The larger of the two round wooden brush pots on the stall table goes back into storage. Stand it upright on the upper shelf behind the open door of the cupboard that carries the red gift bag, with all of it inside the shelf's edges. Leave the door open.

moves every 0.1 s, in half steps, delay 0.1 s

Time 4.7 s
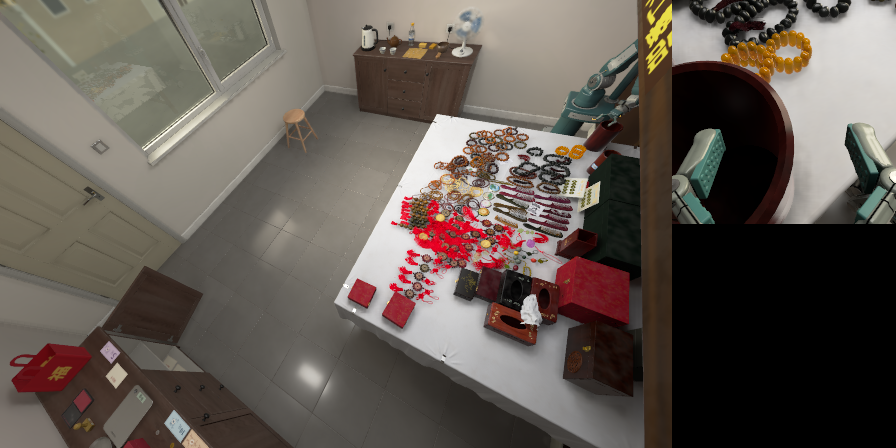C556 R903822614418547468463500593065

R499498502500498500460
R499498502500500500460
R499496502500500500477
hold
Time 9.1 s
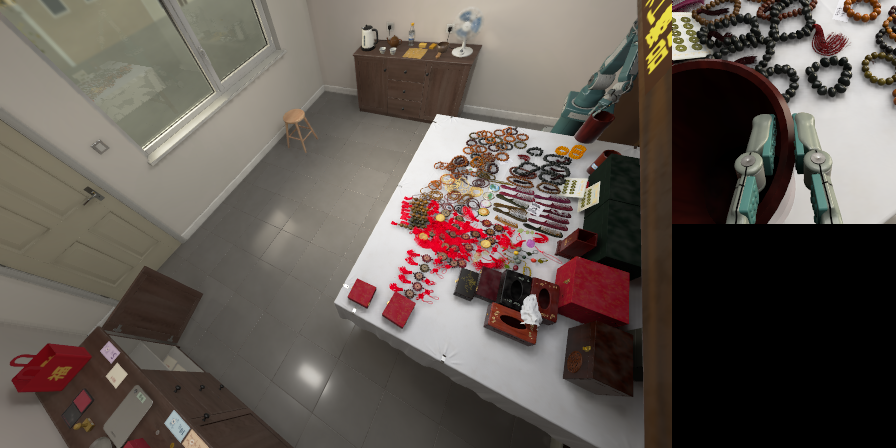C556 R874799612424547455449500586010

hold
hold
hold
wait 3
B500498500
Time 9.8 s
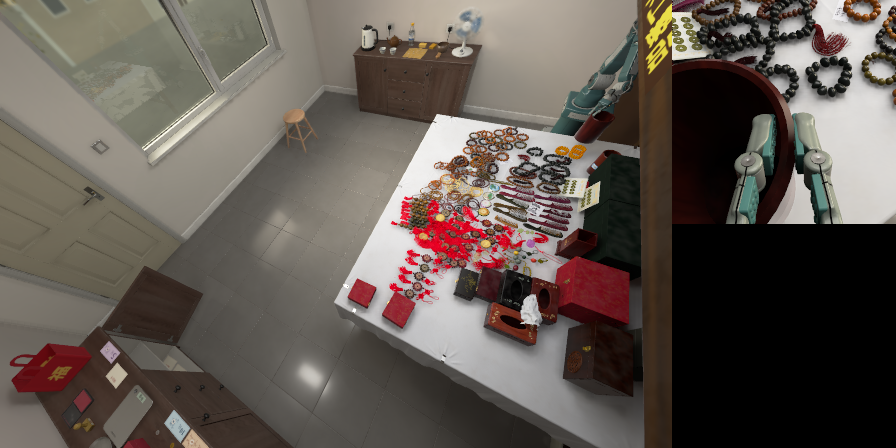C556 R874799612424547455449500586010

B500494500
B499490500
B499486500
B499483501
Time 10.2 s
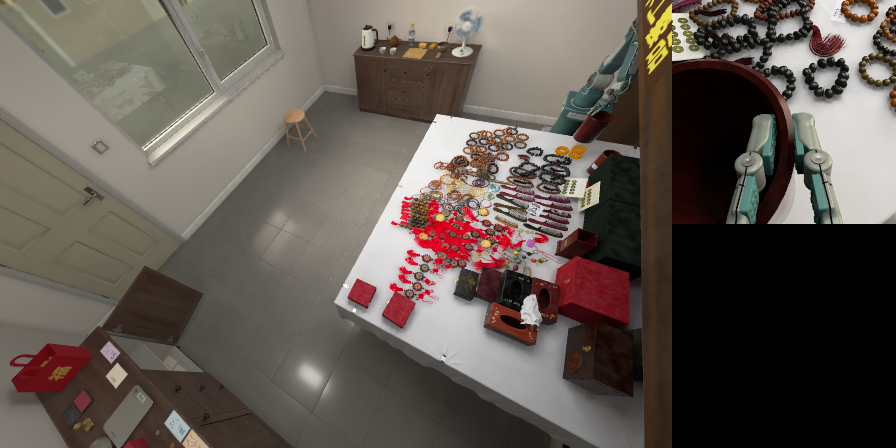C556 R871799614424547455449500586010

R499496502 B499480501
B499476500
B499472500
B499469501
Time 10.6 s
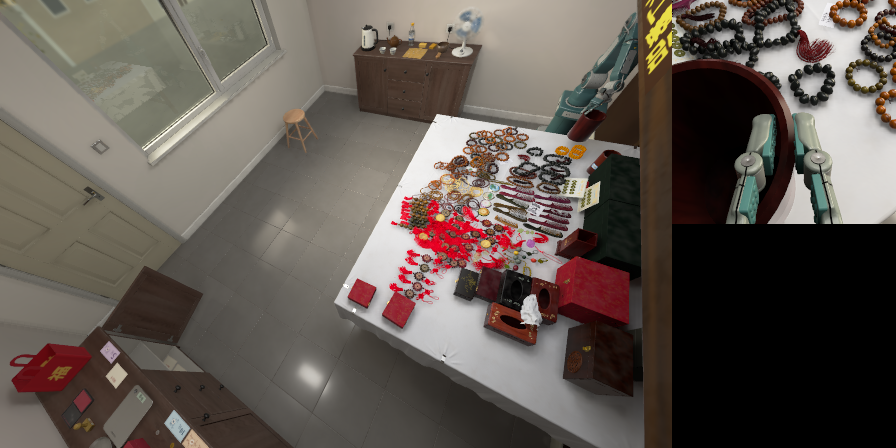C556 R862799620424547454448500586010

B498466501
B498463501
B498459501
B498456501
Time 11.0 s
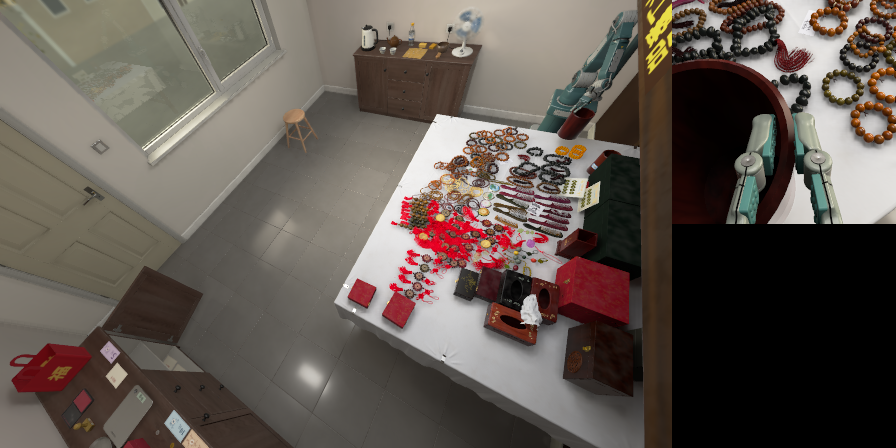C556 R850799629425547454448500585010

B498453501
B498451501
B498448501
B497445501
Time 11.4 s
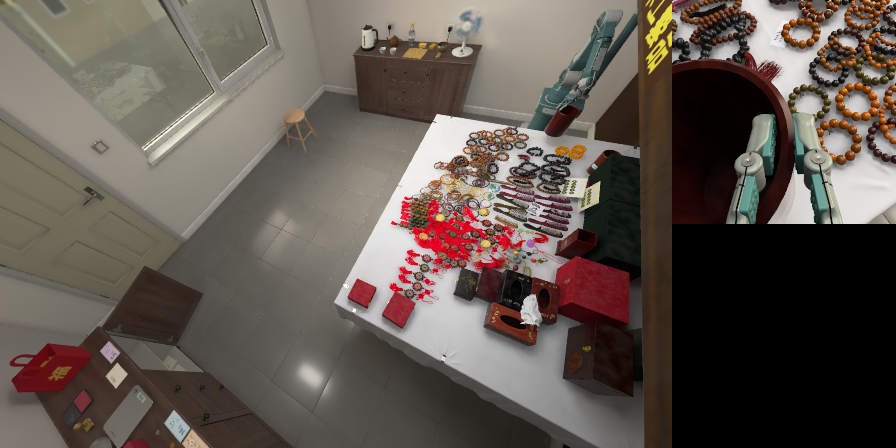C556 R832799640425547454448500585010

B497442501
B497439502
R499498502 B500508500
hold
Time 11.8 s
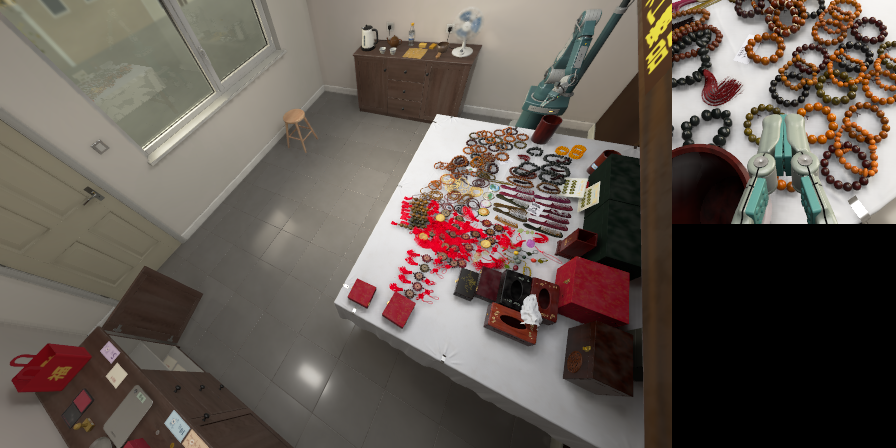C556 R811798655426548453448504585000

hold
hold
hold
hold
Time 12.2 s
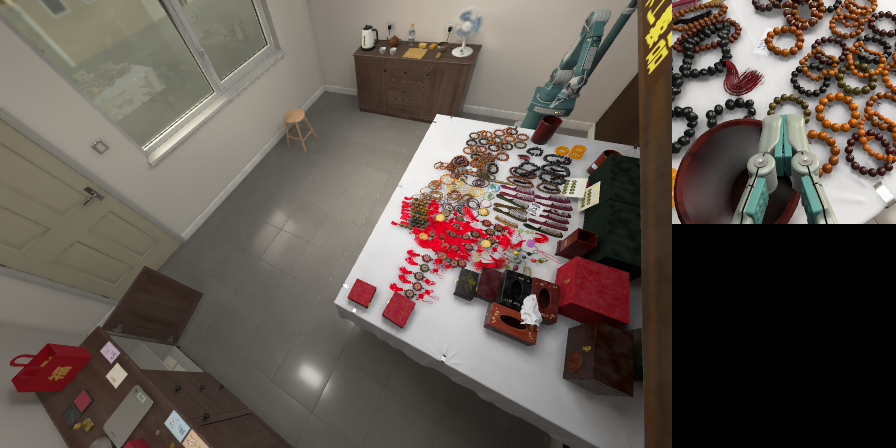C556 R828798644425547454448500585000

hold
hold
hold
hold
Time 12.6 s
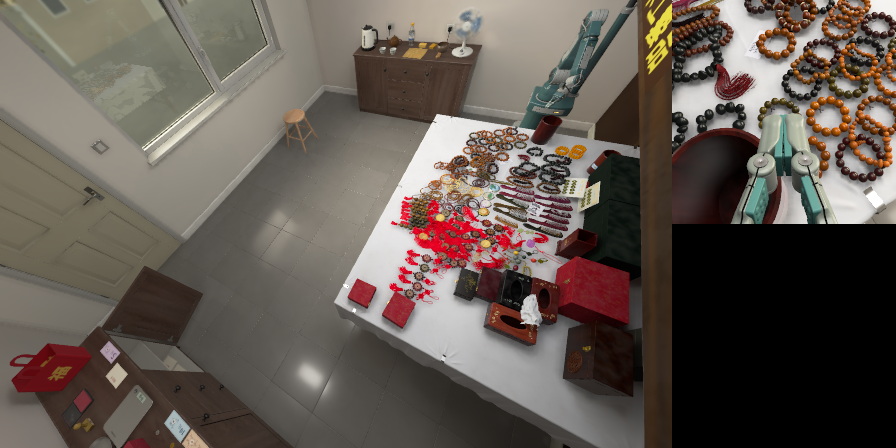C556 R822798647425547454448501585000

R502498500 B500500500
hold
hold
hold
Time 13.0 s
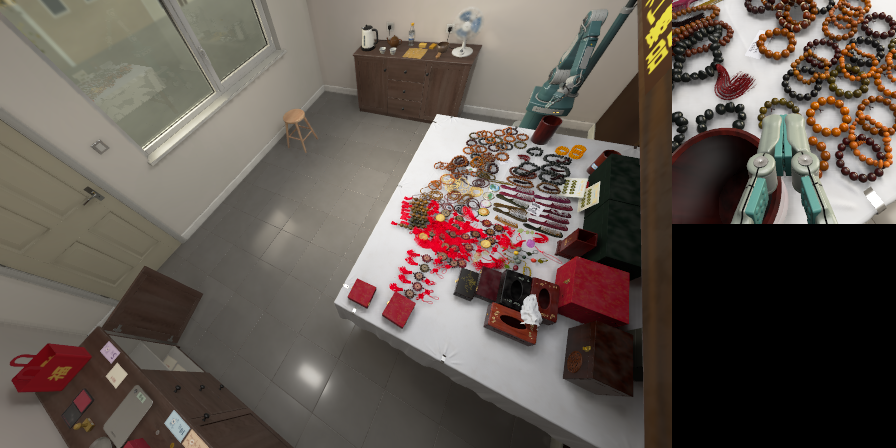C556 R823799647425547453448501585000

hold
R504516501500500500540
R510536499500500500540
R512546497500500502540
R512548497500500502540
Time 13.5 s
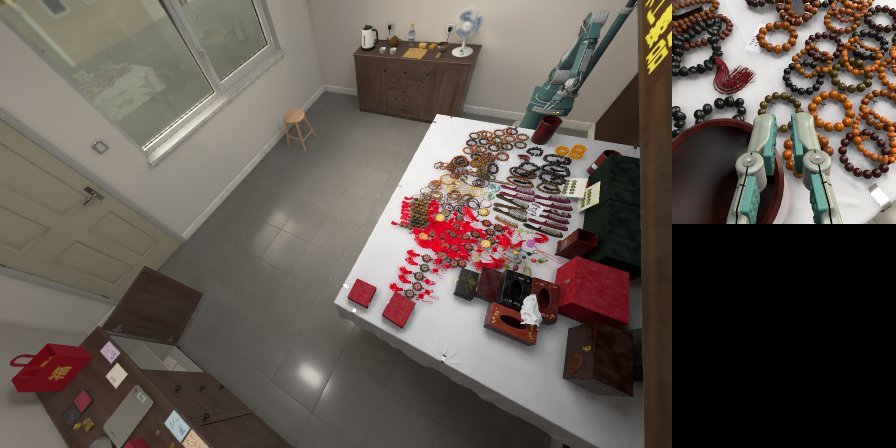C556 R824805646425547454448500585026

R512548497500498500540
R510548498500498500525
R506544500
R502538501
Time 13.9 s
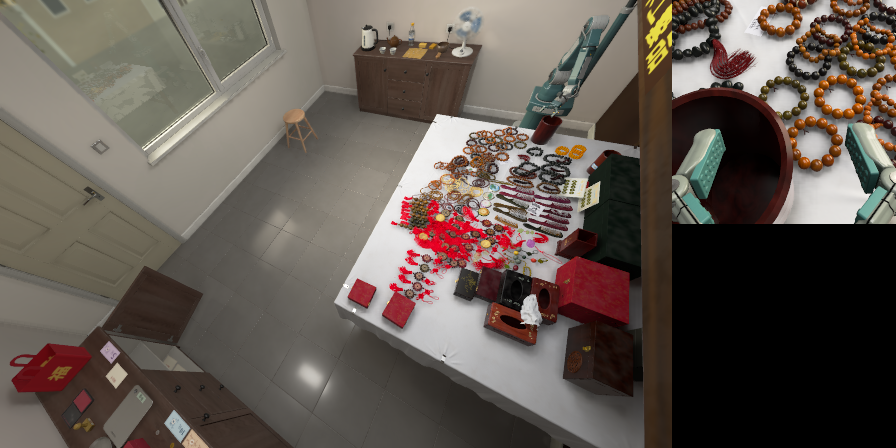C556 R827816646425547453447500585070

R500530502
R500522502
R500512502
hold
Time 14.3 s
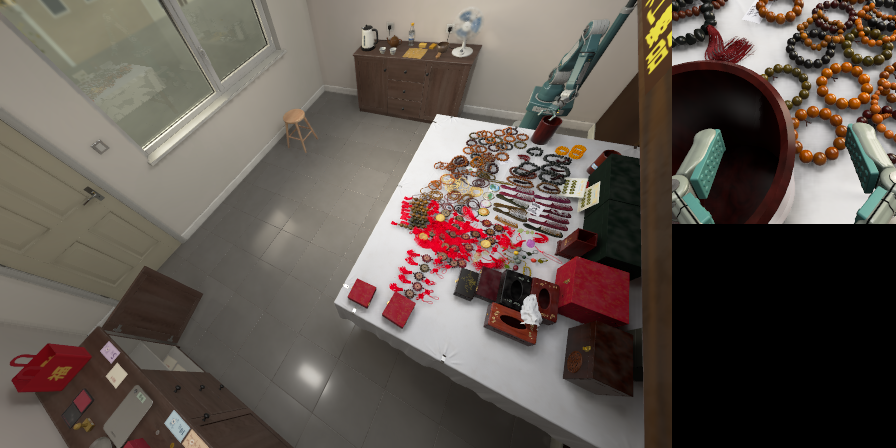C556 R827822645425547453447500585070

hold
hold
R499496502500500500460
R499496502500500500460
R500496502500500500460
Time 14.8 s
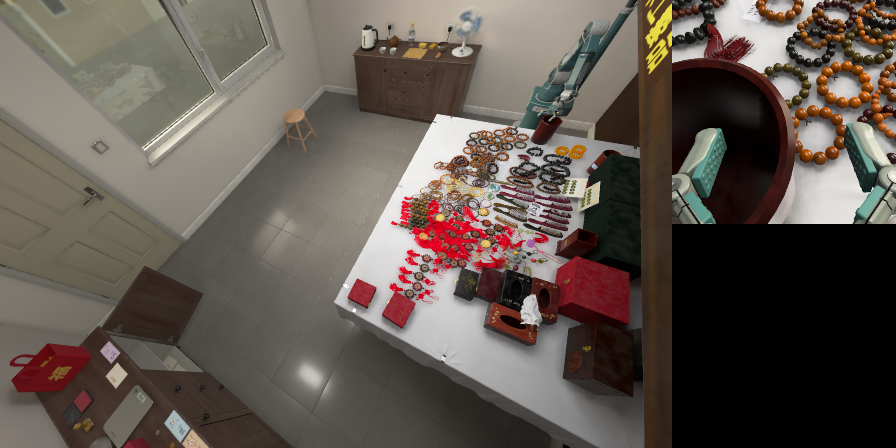C556 R827822645425547453447500585058

R500496502498500500460
R499496502498500500460
R499498504
hold
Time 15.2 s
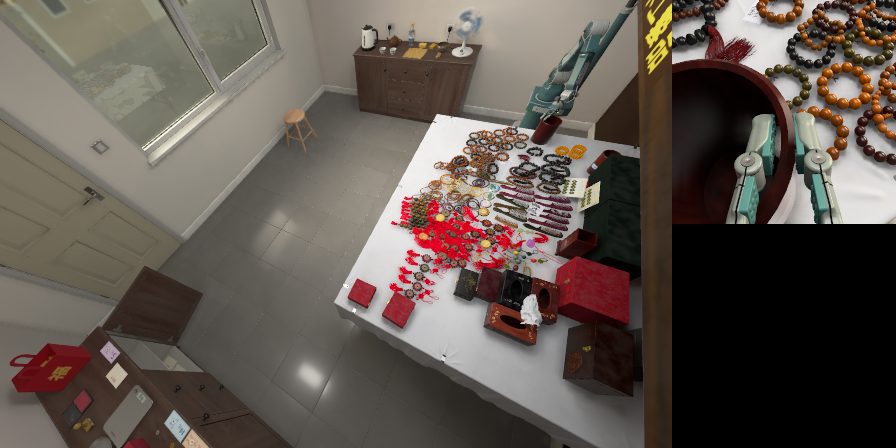C556 R827822646425546453447500585010

hold
R499490502
R499474502
R499454502
R500440502
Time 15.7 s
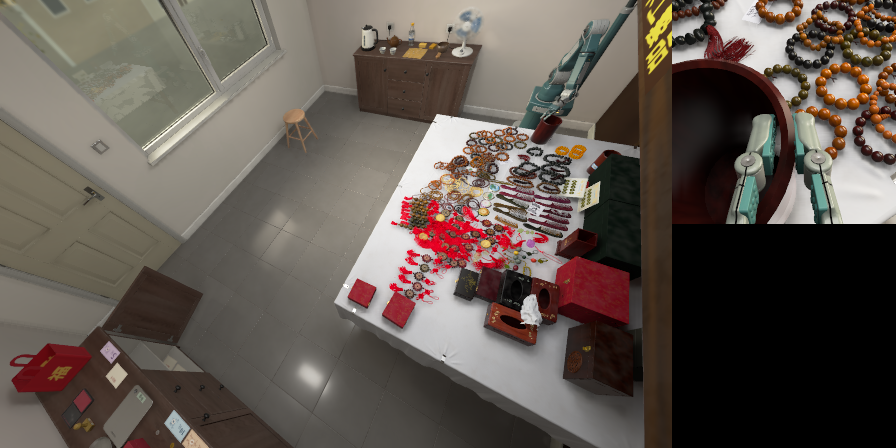C556 R827819646425547454447499585010

R500434502
R500438502
R500448502
R499458502
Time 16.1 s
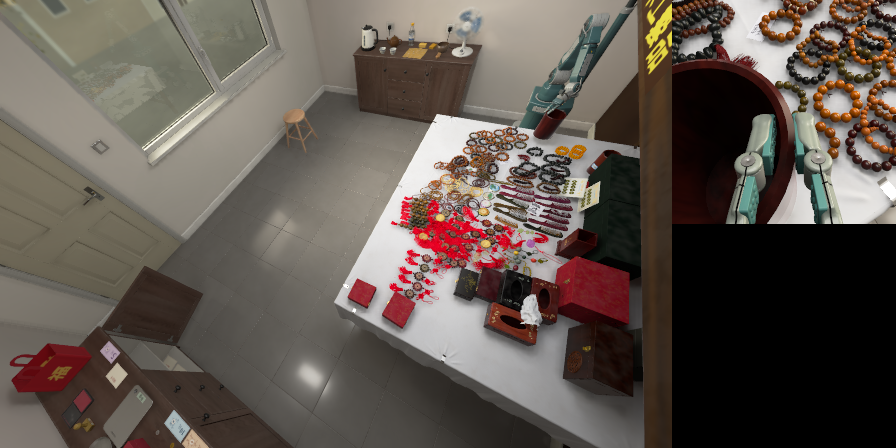C556 R827807646425547453447499585010

R499470502
R499482502
hold
hold
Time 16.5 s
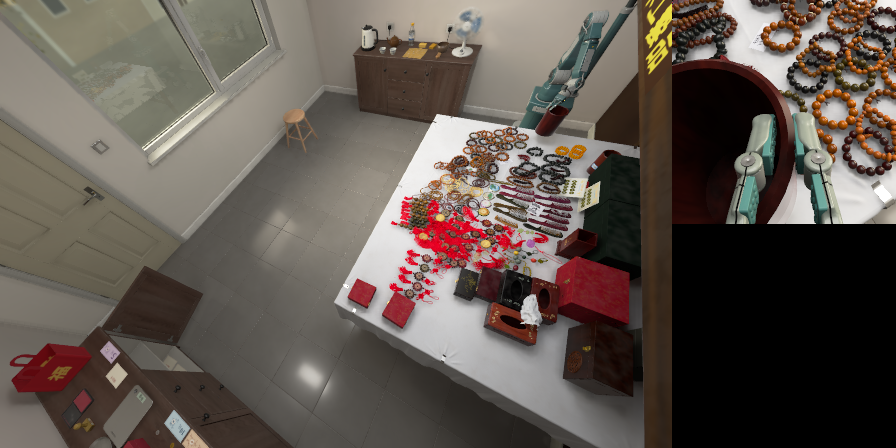C556 R827802645425546453447500585010

R501496504
B500499500
B500496500
B500492500
R499494504497500497500 B500487500
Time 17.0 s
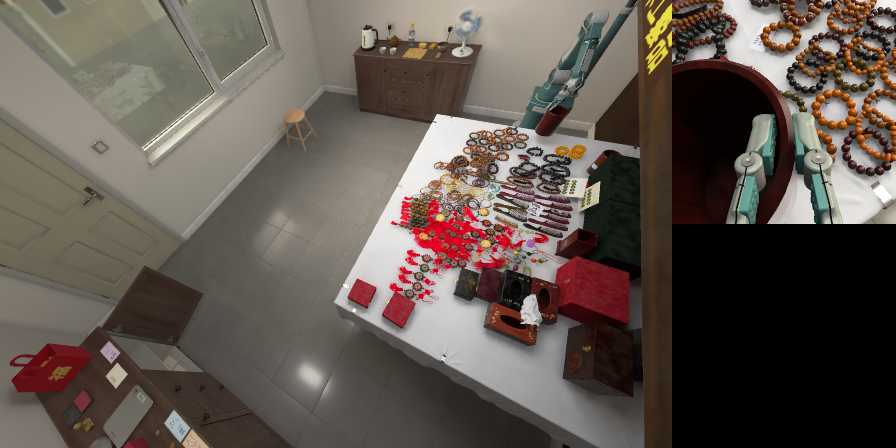C556 R826803646425546453447499585010

B499482500
B499477501
R497496503 B499473501
B499469501
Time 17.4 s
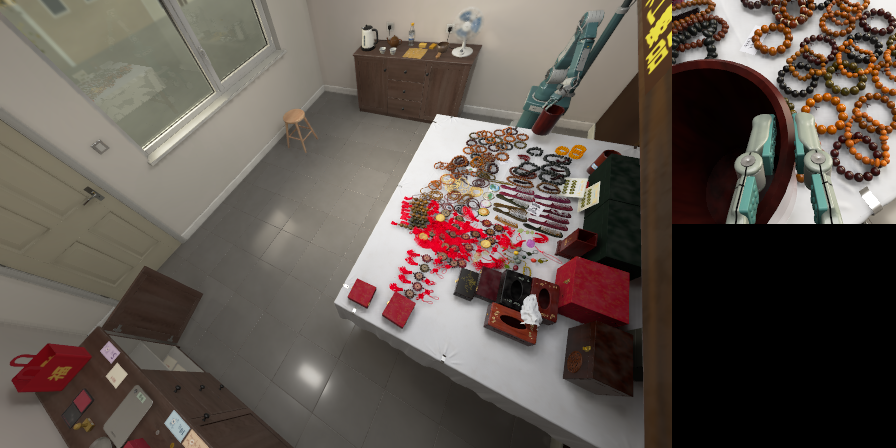C556 R819802651425547453447500585010

B499466500
B499462500
B499458501
B499454501
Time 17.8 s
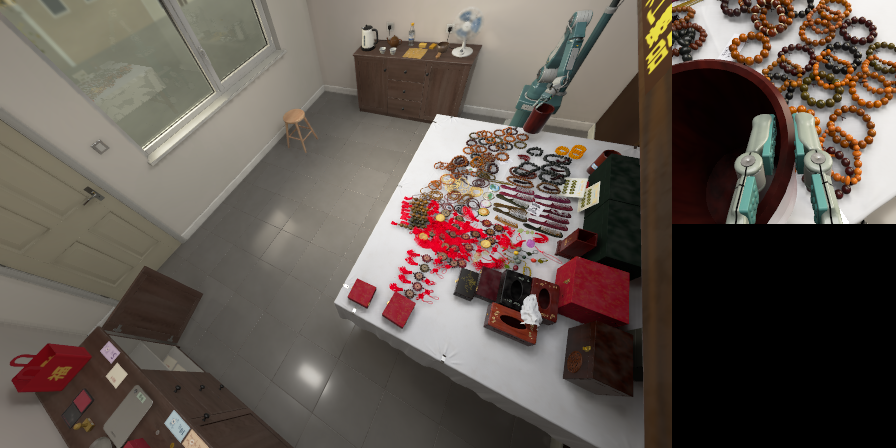C556 R806802659425547453447500585010

B498450501
B498447501
B498444501
B498441501
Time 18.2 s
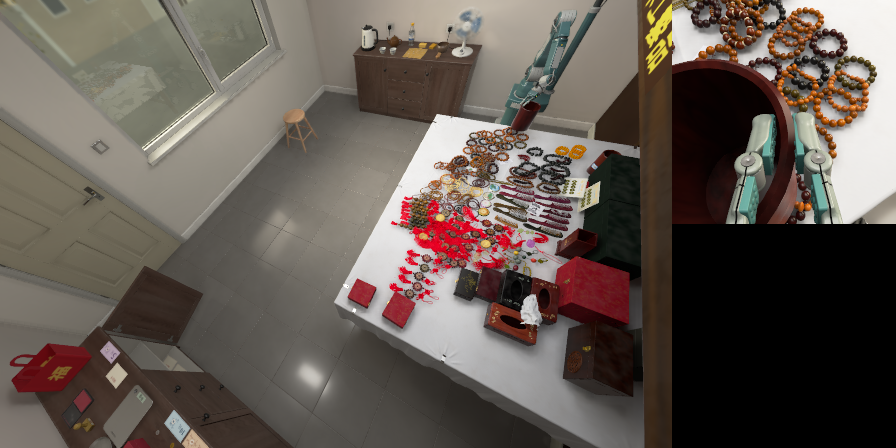C556 R788802671425547453447500585010

B498439501
B498436501
B498433501
B498431502
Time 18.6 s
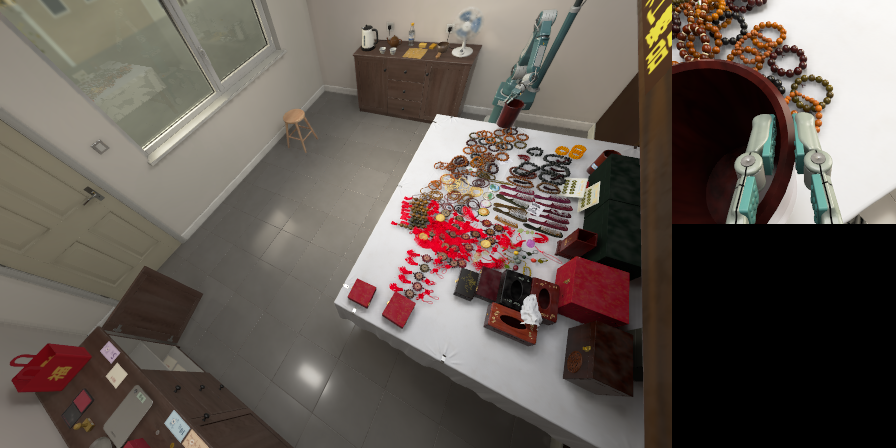C556 R766802685425547453446500584010

B498430502
B498428501
B498427501
B498426501
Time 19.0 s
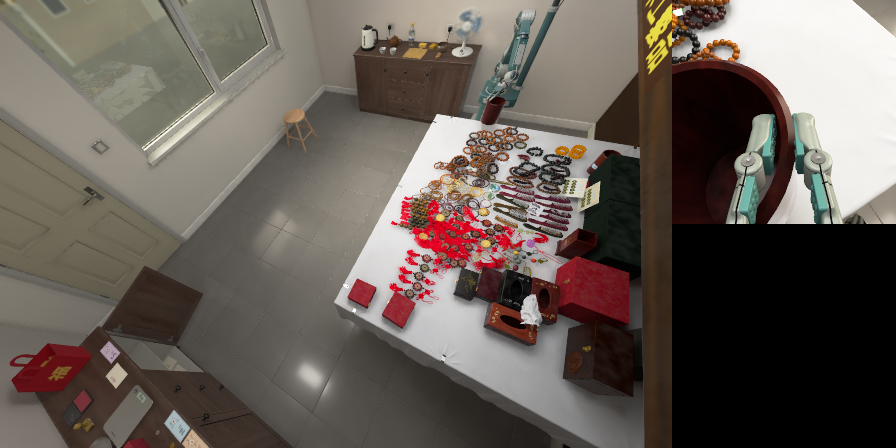C556 R740802701426547452446500584010

B498425502
B497424502
B497425501
B498425501
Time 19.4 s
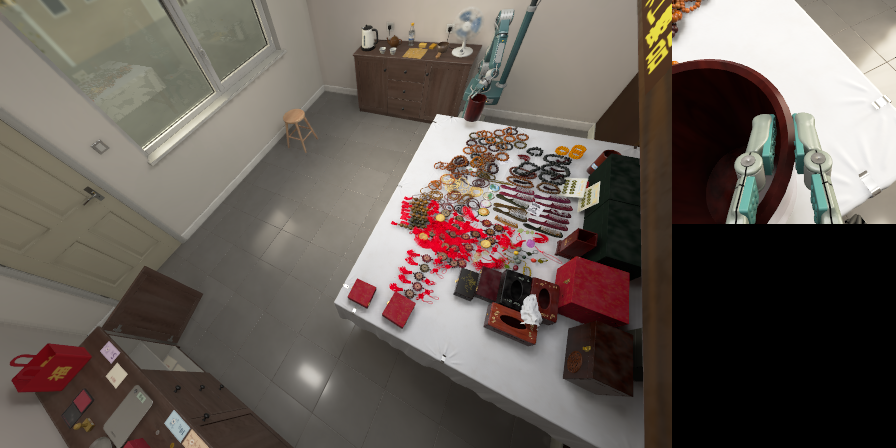C556 R713802719426547452446500584010

B498425501
B498425502
B497426502
B498427501
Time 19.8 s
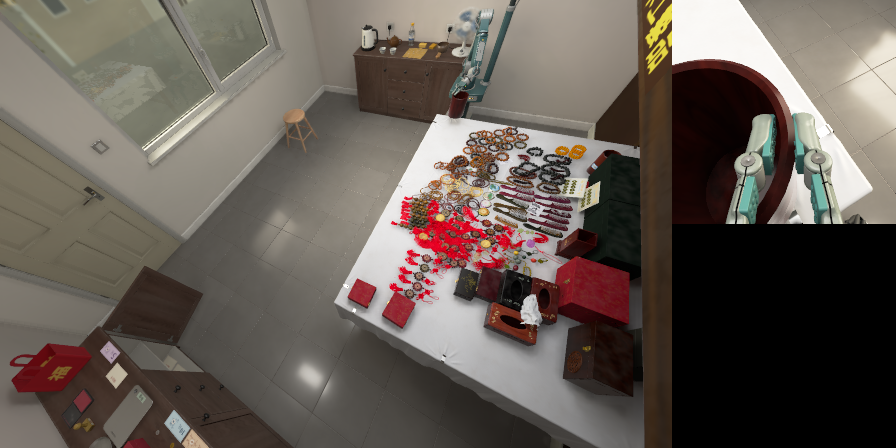C556 R686803736426547451445500584010

B498429501
B498430501
B498432501
B498434501
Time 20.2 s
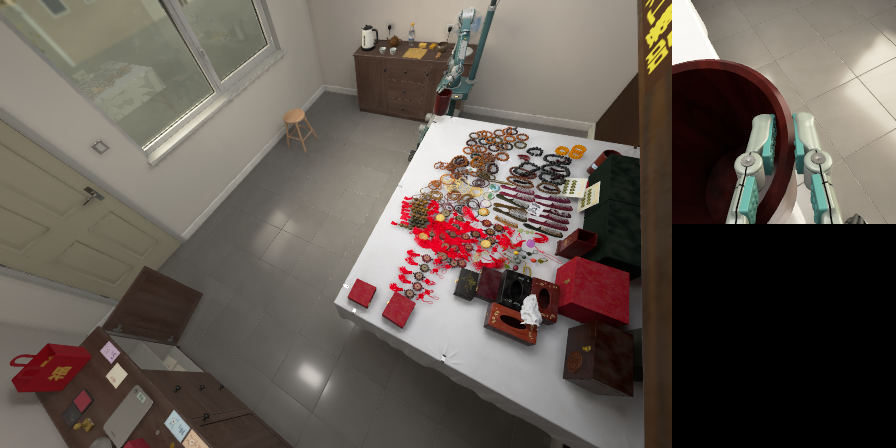C556 R660803752426547451445500583010

B498437501
B498439501
B498442501
B498445502
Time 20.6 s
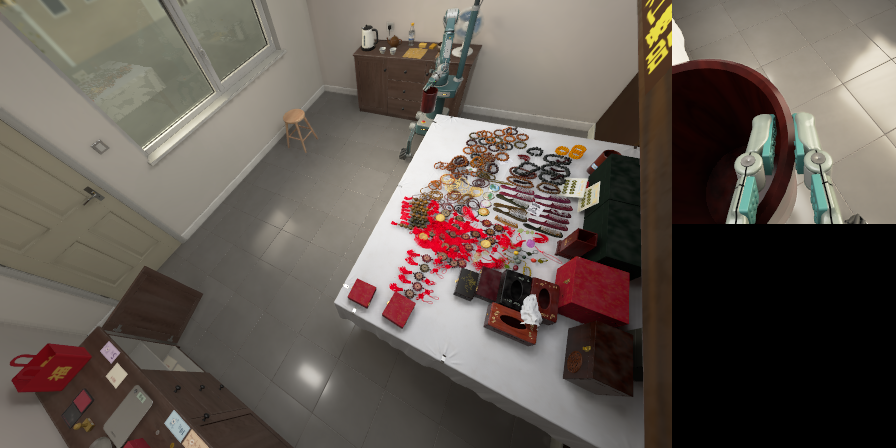C556 R637803766426547451445500583010

B498449501
B499452501
B499456501
B499459501
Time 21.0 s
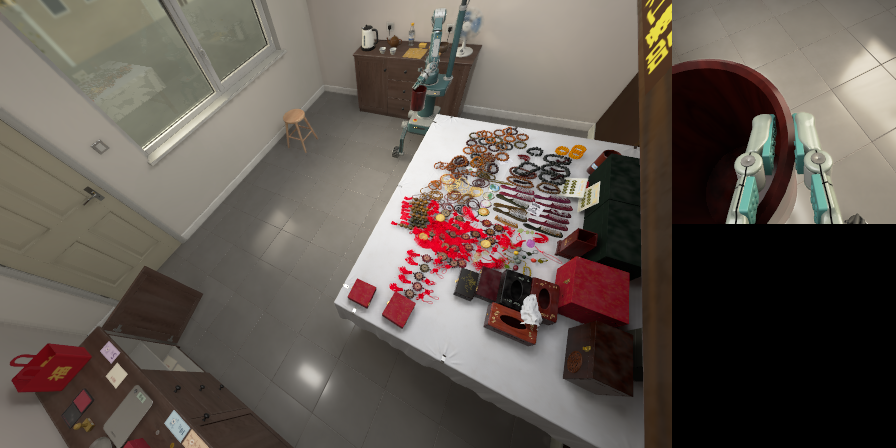C556 R618803777427547451444500583010

B499463500
B499467500
B499471501
B499475501
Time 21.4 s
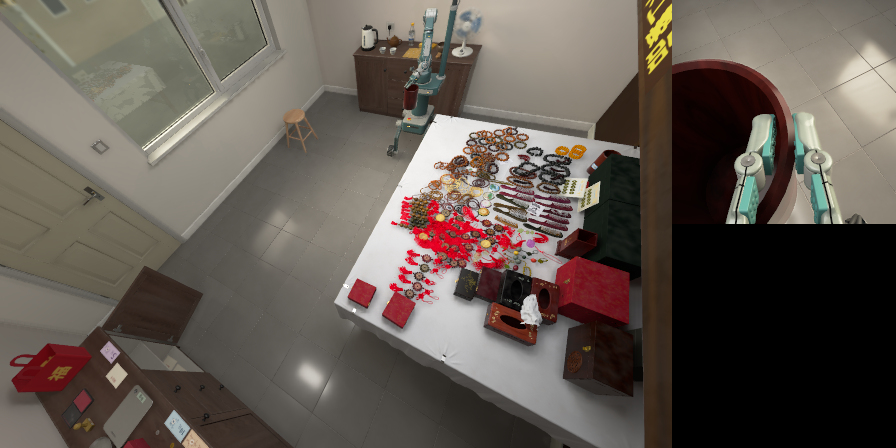C556 R605803786427547451444500583010

B499479500
B499484500
B500488500
B500493500
